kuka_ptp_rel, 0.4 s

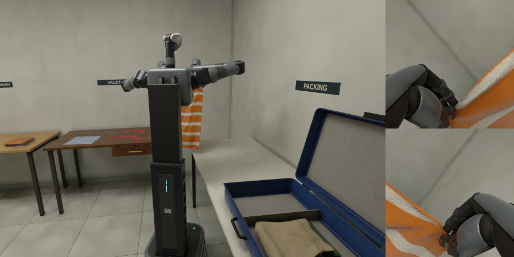R joints 82 76 -65 140 58 -95 98, 512 -137 616, 16 -6 -99, 94 -28 17, 0, tips 22 43 121, 25 61 126, 6 56 124, -13 51 121. L joints 53 61 -33 119 58 -76 37, 607 136 611, 16 -5 -99, -91 39 -16, 0, tips 17 -45 120, 25 -59 125, 6 -60 126, -13 -52 121. Torso joints 935. Base. Camera -1413 -415 723, 95 18 -25, 18 -98 -2

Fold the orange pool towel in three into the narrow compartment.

R: PTP_REL {A1 -0.01, A2 0.20, A3 0.11, A4 0.32, A5 0.08, A6 -0.08, A7 0.10}
L: PTP_REL {A1 0.04, A2 0.06, A3 0.22, A4 -0.01, A5 0.62, A6 0.01, A7 -0.51}
SET_base({forward 0.5, left 0.0, turn_left -5.45})
